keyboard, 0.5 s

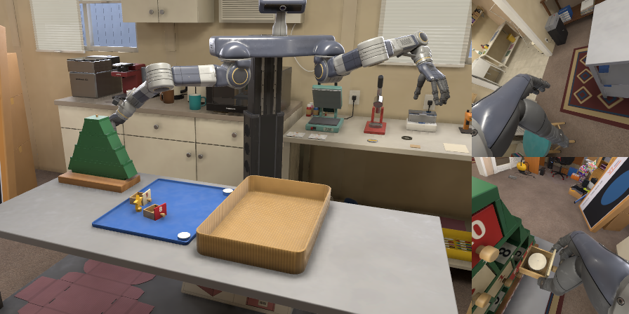R -555 504 1686, -12 92 -37, -95 0 32, 31, tips 16 15 124, 16 77 125, 7 45 63, -10 43 56, -22 42 50. L 735 294 1588, 0 100 0, -32 0 95, 96, tips 15 12 123, 21 -106 124, 4 -106 125, -13 -107 122, -28 -104 102. Base. Camera 629, 0 32 95, 100 0 0

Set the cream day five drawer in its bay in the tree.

R> a7 f3 w1 e2 x15
